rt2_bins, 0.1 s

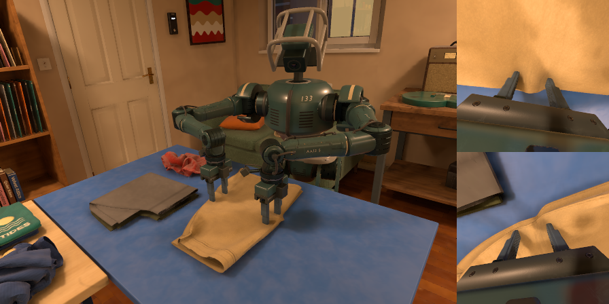R 481 -142 796, 1 1 -100, -98 21 0, 54. L 526 73 797, 1 0 -100, -98 21 -1, 54. Base. Camera 1225 342 1311, -80 -47 -37, -48 87 -6

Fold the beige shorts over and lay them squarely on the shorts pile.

0 128 128 128 128 128 128 131 128 128 128 128 128 128 130 128 128 128
